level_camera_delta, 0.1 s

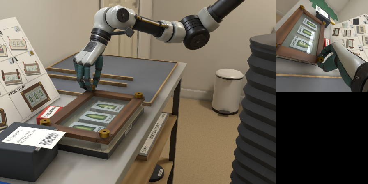R -138 363 1015, 0 100 1, -54 1 -84, 16, tips 15 32 124, 24 63 125, 5 63 125, -10 40 61, -21 40 55. Base. Camera 434, 1 35 94, 100 -3 0

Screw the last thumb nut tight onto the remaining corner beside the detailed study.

R500500500500553500485t501519494i498490497m500490496r500500498l500500498 B500500500
